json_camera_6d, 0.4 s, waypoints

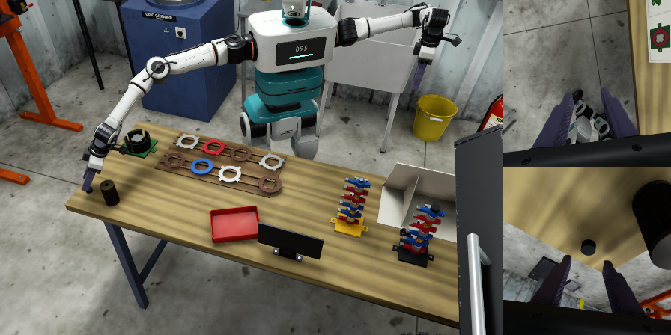R -646 57 1558, -49 68 54, 19 69 -70, 52. L 635 -325 1544, 0 71 70, -35 65 -67, 45. Base. Camera 1186, 0 -71 -70
{"right": {"position": [-0.646, 0.057, 1.558], "rotation": [0.849, 0.241, 0.470, 0.192, 0.688, -0.700], "gripper": 0.052}, "left": {"position": [0.635, -0.325, 1.544], "rotation": [0.935, 0.251, -0.251, -0.355, 0.654, -0.669], "gripper": 0.045}, "base": [0.000, 0.000, 0.000]}

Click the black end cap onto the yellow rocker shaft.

{"right": {"position": [-0.647, 0.078, 1.579], "rotation": [0.849, 0.241, 0.470, 0.193, 0.688, -0.700], "gripper": 0.052}, "left": {"position": [0.635, -0.325, 1.544], "rotation": [0.935, 0.251, -0.251, -0.355, 0.654, -0.669], "gripper": 0.045}, "base": [0.000, 0.000, 0.000]}
